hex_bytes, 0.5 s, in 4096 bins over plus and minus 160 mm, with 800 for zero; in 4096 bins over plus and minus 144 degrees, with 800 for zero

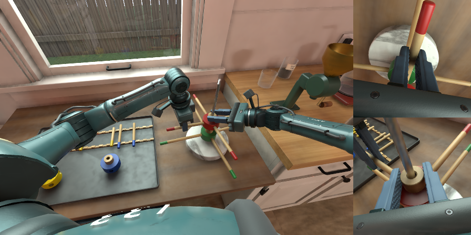R 138 435 448, -84 35 43, 46 0 89, 30. L 29 464 416, 14 99 5, -28 -1 96, 11. Base. Head 21 45. Camera 610, 0 71 71, 100 0 0

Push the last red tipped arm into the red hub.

82D8377AF7F580F7FD9408737DE8177F28027D6CD7800800800800800
